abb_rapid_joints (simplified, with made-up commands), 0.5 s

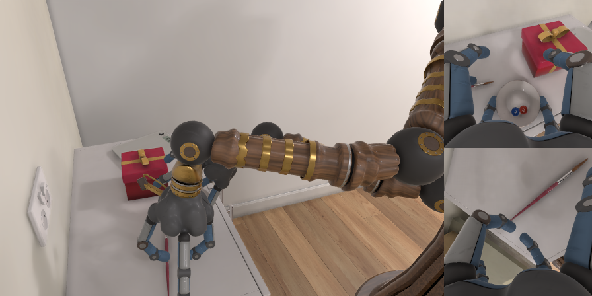R joints -42 63 71 72 128 87 -17, 862 -128 62, 21 3 -98, -97 12 -20, 19, tips 0 -19 162, 146 0 157, 0 19 163, -146 0 158. L joints -59 39 22 66 -32 -48 156, 797 -371 75, 78 -32 -55, 9 -80 59, 151, tips 0 82 180, 88 0 179, 0 -89 179, -89 0 179. Torso joints 321. Camera 927 393 647, -28 -81 -51, -95 33 -1
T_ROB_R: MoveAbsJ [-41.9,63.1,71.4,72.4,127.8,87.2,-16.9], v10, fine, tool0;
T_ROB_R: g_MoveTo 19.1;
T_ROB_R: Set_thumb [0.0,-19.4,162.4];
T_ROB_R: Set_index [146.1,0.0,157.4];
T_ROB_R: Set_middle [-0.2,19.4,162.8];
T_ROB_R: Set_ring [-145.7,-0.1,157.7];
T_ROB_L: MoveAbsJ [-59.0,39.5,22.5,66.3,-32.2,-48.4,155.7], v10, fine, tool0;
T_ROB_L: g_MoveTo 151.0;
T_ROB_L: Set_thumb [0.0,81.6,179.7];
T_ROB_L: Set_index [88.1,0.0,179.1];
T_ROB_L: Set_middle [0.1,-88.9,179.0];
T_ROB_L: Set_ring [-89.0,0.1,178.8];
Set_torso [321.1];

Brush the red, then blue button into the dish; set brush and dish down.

T_ROB_R: MoveAbsJ [-41.8,63.1,71.4,72.3,127.8,87.2,-16.8], v10, fine, tool0;
T_ROB_R: g_MoveTo 19.7;
T_ROB_R: Set_index [146.4,0.0,157.1];
T_ROB_R: Set_middle [-0.2,20.1,162.8];
T_ROB_R: Set_ring [-146.0,-0.1,157.5];
T_ROB_L: MoveAbsJ [-58.9,39.6,22.5,65.6,-32.4,-48.0,156.0], v10, fine, tool0;
T_ROB_L: g_MoveTo 136.0;
T_ROB_L: Set_thumb [0.0,81.4,179.7];
T_ROB_L: Set_index [88.0,0.0,179.0];
T_ROB_L: Set_middle [-5.9,-78.0,179.9];
T_ROB_L: Set_ring [-78.6,-5.9,179.7];
